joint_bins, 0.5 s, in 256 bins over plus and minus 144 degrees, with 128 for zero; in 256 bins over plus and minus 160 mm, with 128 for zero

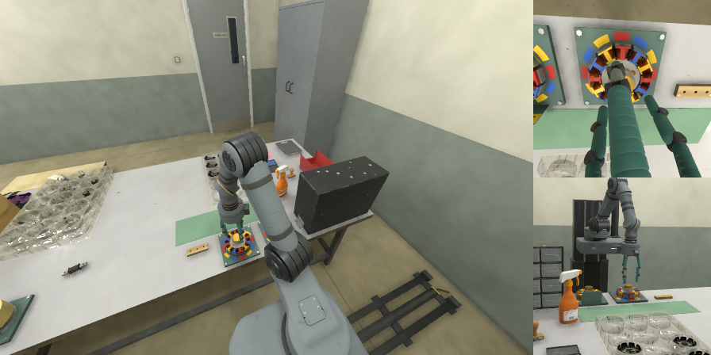R joints 1 -21 28 126 -9 30 148, 501 96 101, 1 -1 -100, -71 70 -1, 73. Torso joints 758. Base. Camera 20 137 820, 71 -28 -64, -37 -93 0

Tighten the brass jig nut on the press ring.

128 128 125 127 127 133 126 199 128 128 128 128
